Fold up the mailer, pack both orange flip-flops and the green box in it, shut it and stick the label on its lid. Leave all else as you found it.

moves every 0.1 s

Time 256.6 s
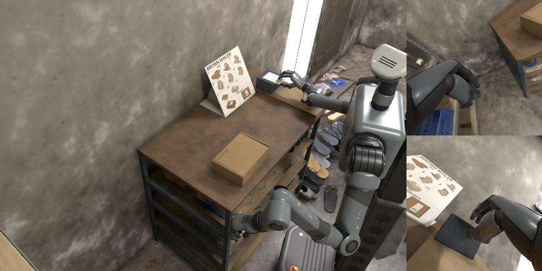C543 R614793679432547556464412530025t517526624i525568625m506568624r486568621e707771578 L532772414500600500591500457004t517464624i524443625m506443624r486442621e621779413

Rt500505500i500496500m500495500r501494500
R500500500t500504500i500496500m500496500r501494500
Rt500504500i500496500m500495500r501494500
Rt500505500i500496500m500495500r501494500
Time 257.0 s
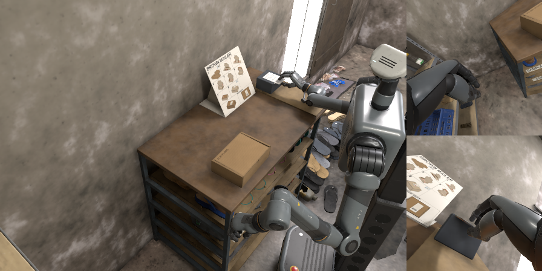C543 R614793679432547556464412530013t517532624i525562625m506562624r486559621e707771578 L532772414500600500591500457004t517464624i524443625m506443624r486442621e621779413

Rt500505500i500496500m500495500r501494500
Rt500505500i500495500m500495500r501494499
Rt500505500i500495500m500495500
Rt500505500i500495500m500495500r500499500
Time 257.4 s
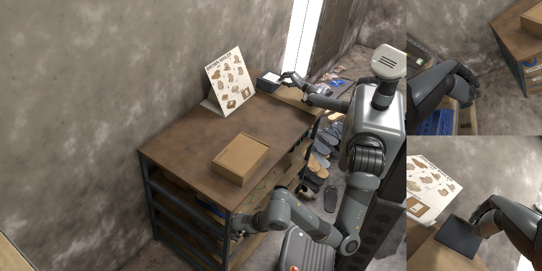C543 R614793679432547556464412530003t517537624i524557625m506556625r487554621e707771578 L532772414500600500591500457004t517464624i524443625m506443624r486442621e621779413

Rt500500499i500495500m500500499
Rt500503499i500499500m500499499
Rt501507498i500498499m500498499r500498499
Rt501512497i500496498m500497499
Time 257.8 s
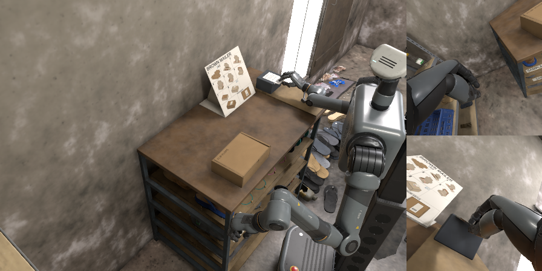C543 R614793679432547556464412530001t517538624i524555625m506555625r487554621e707771578 L532772414500600500591500457004t517464624i524443625m506443624r486442621e621779413

Rt501512496i500495498m500496499r500497499
Ri500494497m500495498
hold
hold
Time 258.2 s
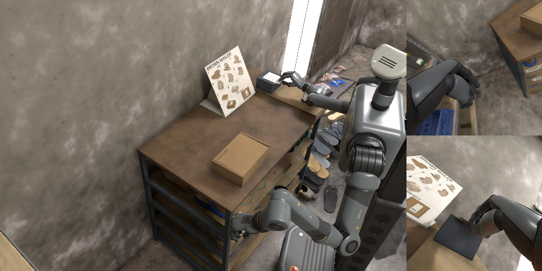C543 R614792679432547556464412530000t517540623i524555624m506555625r487553621e707771578 L532772414500600500591500457004t517464624i524443625m506443624r486442621e621779413

hold
R502497499
R505493496
R508490494
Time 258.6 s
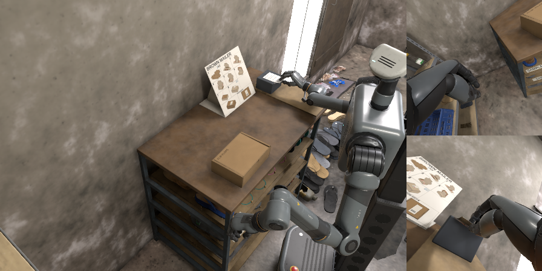C543 R615791679432547556464412530000t516541623i524554624m506554624r487553621e708771578 L532772414500600500591500458004t517464624i524443625m506443624r486442621e621779413

R511486491
R513481489
R514478488
R515473488
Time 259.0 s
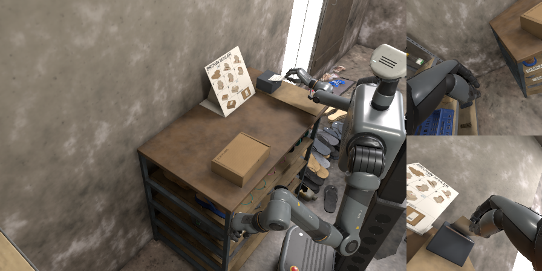C543 R621782674432547556464412530000t516541623i524554624m506554624r487551621e715769572 L532772414500600500591500457004t517464624i524443625m506443624r486442621e621779413

R515468487
R513465489
R509465493
R504469497
